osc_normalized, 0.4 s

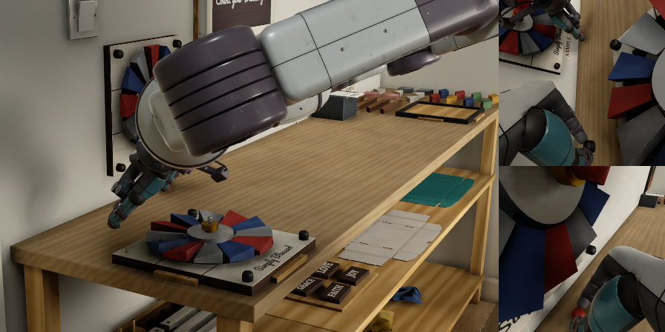R 879 96 21, 43 21 -88, 48 -88 2, 6, tips 22 39 154, 24 76 155, 9 54 86. L 684 400 62, 37 46 -81, -79 62 -1, 0, tips 22 -44 153, 24 -74 155, 9 -54 86. Base. Camera -402 1255 531, 65 -72 -27, -74 -67 2

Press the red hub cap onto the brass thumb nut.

[0.000, 0.000, 0.000, 0.000, 0.000, 0.000, 1.00, 0.000, 0.000, 0.000, 0.000, 0.000, 0.000, 0.000, 0.000, 0.000, 0.371, -0.046, -0.164, 0.015, 0.012, -0.130, 1.00, 0.000, 0.000, 0.000, 0.000, 0.000, 0.000, 0.000, 0.000, 0.000, 0.000, 0.000, 0.000]
